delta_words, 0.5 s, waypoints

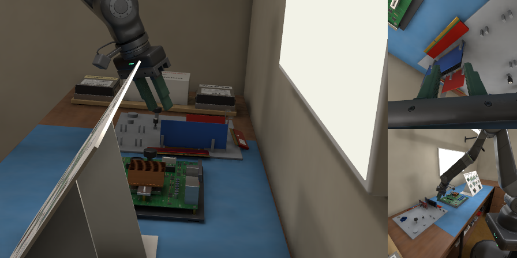R -50 303 1320, 43 89 15, -72 24 66, 36. Base. Camera 1171, 2 26 97, 100 -7 0

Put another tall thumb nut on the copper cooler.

R left 9 down 11 away 181 tipnear 13 ccw 30 tipleft 12 B500500500
